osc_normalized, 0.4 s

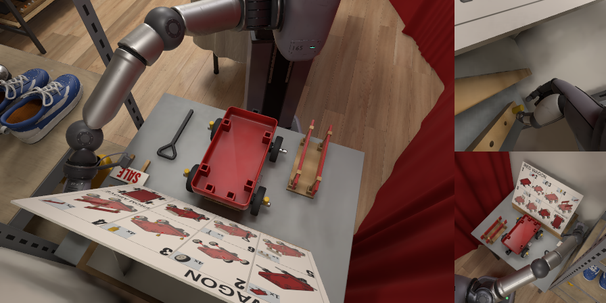R 593 -589 53, 26 -18 -95, 94 -16 29, 14, tips 12 20 104, 13 58 106, 6 37 62, -9 34 55. Base. Camera 785 -275 653, -51 3 -86, 6 100 0

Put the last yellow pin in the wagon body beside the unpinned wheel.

[0.003, -0.002, -0.038, 0.000, 0.000, 0.000, 0.64, 0.000, 0.000, 0.000, 0.000, 0.000, 0.000, 0.000, 0.000, 0.000, 0.000, 0.000, 0.000, 0.000, 0.000, 0.000]
